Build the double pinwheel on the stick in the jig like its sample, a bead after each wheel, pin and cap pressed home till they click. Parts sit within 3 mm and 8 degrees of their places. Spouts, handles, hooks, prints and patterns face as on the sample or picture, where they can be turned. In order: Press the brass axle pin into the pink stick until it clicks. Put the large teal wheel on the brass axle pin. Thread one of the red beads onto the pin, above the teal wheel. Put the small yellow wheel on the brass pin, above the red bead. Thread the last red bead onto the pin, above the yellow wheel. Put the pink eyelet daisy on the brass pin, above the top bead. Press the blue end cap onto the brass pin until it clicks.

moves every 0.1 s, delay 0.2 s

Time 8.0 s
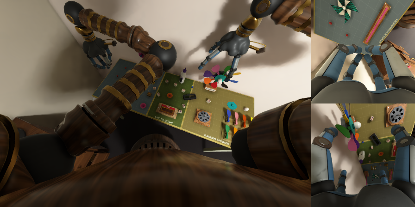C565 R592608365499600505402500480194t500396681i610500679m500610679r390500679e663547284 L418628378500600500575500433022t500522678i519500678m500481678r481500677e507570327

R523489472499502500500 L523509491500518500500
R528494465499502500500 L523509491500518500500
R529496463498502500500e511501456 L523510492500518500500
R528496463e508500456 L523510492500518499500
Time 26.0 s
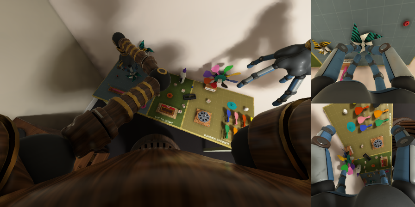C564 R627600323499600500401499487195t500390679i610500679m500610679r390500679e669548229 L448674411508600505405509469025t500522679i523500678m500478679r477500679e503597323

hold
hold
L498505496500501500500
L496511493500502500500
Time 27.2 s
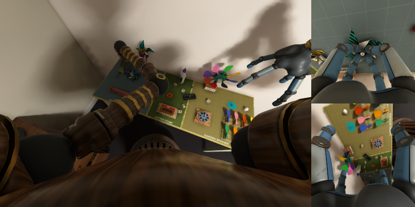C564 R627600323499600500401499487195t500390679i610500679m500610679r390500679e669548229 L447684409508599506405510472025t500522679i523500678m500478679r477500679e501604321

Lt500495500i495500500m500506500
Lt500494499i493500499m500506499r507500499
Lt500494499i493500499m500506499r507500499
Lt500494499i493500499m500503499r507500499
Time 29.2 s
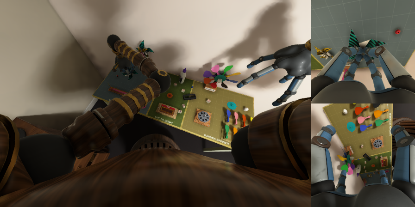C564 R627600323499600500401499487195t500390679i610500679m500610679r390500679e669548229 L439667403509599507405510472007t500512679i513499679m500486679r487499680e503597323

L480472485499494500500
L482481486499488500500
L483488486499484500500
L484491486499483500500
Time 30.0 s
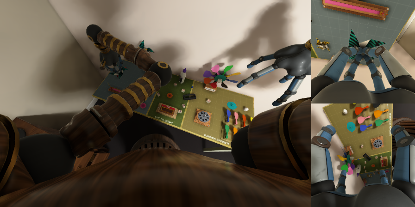C564 R627600323499600500401499487195t500390679i610500679m500610679r390500679e669548229 L423651391505600508421509439007t500512679i513499679m500486679r487499680e503589325

L487497484499482501500
L487499483500482501500
L488501483500482500500e502498499
L489502482500482500500e504497498
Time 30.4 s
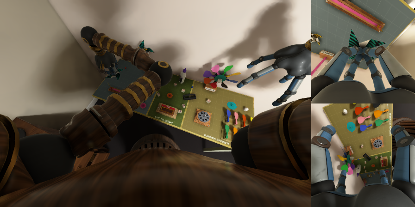C564 R627600323499600500401499487195t500390679i610500679m500610679r390500679e669548229 L418650385503600508439508421007t500512679i513499679m500486679r487499680e504589325

L489502482500482500500e503499498
L490503482500483500500e503502497
L490504484500483500500e504501497
L490504487500482501500e503499498
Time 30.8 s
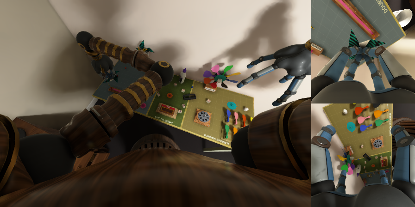C564 R627600323499600500401499487195t500390679i610500679m500610679r390500679e669548229 L413652377501600509464509407007t500512679i513499679m500486679r487499680e505588325

L489505489500483500500
L487507489501485500500m499514492r517500490
L485508492501486500500
L487507495500488500500
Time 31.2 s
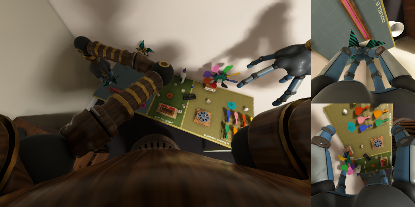C564 R627600323499600500401499487195t500390679i610500679m500610679r390500679e669548229 L408655371497599510492510401007t500512679i513499679m500486679r487499680e505589325

L493504498500493500500
L497501499
hold
hold
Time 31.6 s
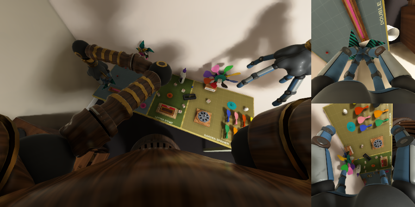C564 R627600323499600500401499487195t500390679i610500679m500610679r390500679e669548229 L405657370496599510504510401007t500512679i513499679m500486679r487499680e503589326

hold
L499503499
L499506500
L499506500499500499500
L499504499
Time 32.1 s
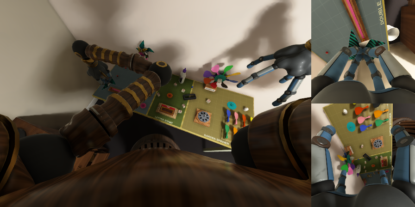C564 R627600323499600500401499487195t500390679i610500679m500610679r390500679e669548229 L404657370496599510504510401007t500512679i513499679m500486679r487499680e503590326

L499503499
L500503499
hold
hold
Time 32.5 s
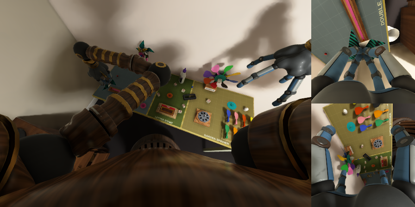C564 R627600323499600500401499487195t500390679i610500679m500610679r390500679e669548229 L404659371497600509504509400007t500512679i513499679m500486679r487499680e502591326

hold
L499507499
L499515499e501505498
L499520499e500508497
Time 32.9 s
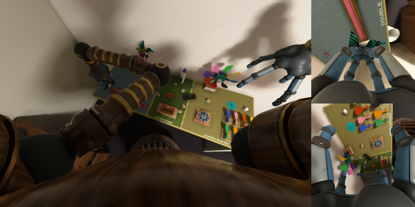C564 R627600323499600500401499487195t500390679i610500679m500610679r390500679e669548229 L405660371497600509504509400007t500512679i513499679m500486679r487499680e503591326

L499524499e499512496
L499525499e500513495
L500524499e500512495
L499518499e500509496
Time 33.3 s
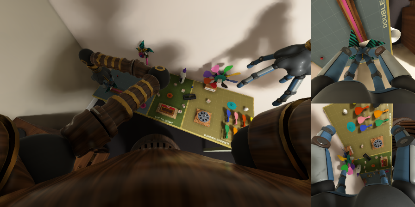C564 R627600323499600500401499487195t500390679i610500679m500610679r390500679e669548229 L405670370497600509504509400007t500512679i513499679m500486679r487499680e502595325

L499511499501500500500t500492496i488500493m499511494r513500493
L499504499t500497499i496500498m500504498r505500498
Lt500501500i501500500m500499500r499500500
Lt500501500i501500500m500499500r499500500
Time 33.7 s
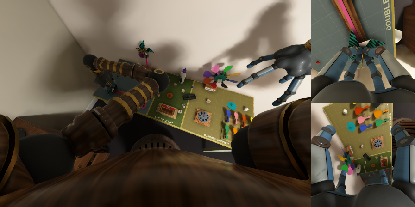C564 R627600323499600500401499487195t500390679i610500679m500610679r390500679e669548229 L405677371497600509504509400007t500512679i513499679m500486679r487499680e501599323

Lt500502500i502500500m500499500r498500500
Lt500503500i503500500m500498500r498500500
Lt500507500i506500500m500494500r493500500
Lt500510500i509501500m500493500r490501499
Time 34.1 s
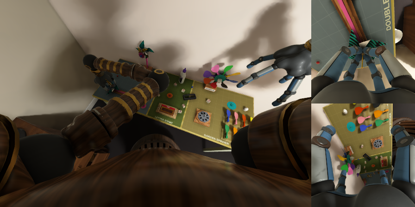C564 R627600323499600500401499487195t500390679i610500679m500610679r390500679e669548229 L405677371497600509504509401011t500514679i515499679m500483679r485499680e501599323

Lt500510500i508501500m500496500r490501499
Lt500505500i503501500r496501500
Lt500499500r501500500
hold
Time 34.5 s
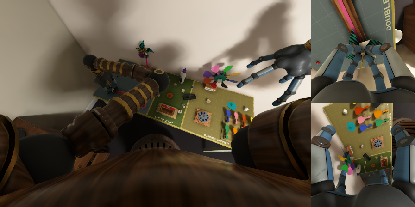C564 R627600323499600500401499487195t500390679i610500679m500610679r390500679e669548229 L405677370497600509504509401027t500525679i523500679m500478679r475500679e502599323

hold
hold
hold
L499495499
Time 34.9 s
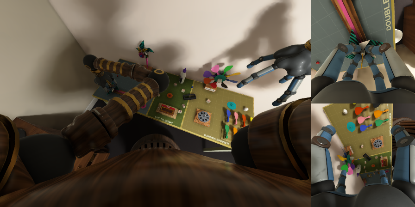C564 R627600323499600500401499487195t500390679i610500679m500610679r390500679e669548229 L405677370497600509504509401025t500522679i523500679m500478679r478500679e502599323

L499489499
L500481499
L500474499
L499471499e502484505
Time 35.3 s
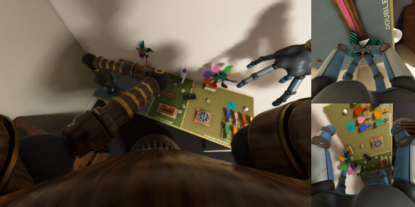C564 R627600323499600500401499487195t500390679i610500679m500610679r390500679e669548229 L405673370497599510504510401025t500522679i523500679m500478679r478500679e502597323

L499472499e501483506
L499479499
L499487499
L499494500
